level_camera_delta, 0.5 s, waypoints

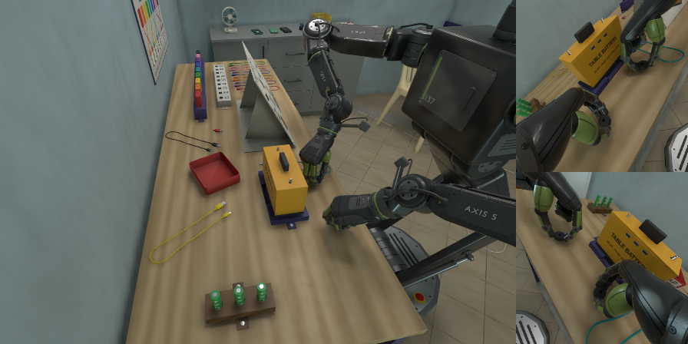R 185 545 576, 12 98 -13, -77 1 -63, 19, tips 14 30 124, 23 63 125, 6 64 125, -10 43 56, -22 42 51. L 217 541 405, 5 99 15, 94 0 -33, 19, tips 15 -30 124, 24 -64 125, 6 -64 125, -10 -43 56, -22 -42 51. Base. Camera 566, 0 67 74, 100 0 0

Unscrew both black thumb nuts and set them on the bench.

R500503501500499499485t501514496i500493498m500493497r500500500l501499501 L500502502500500500484t501490497i499504499m500506498r500500500l501501500 B500499500
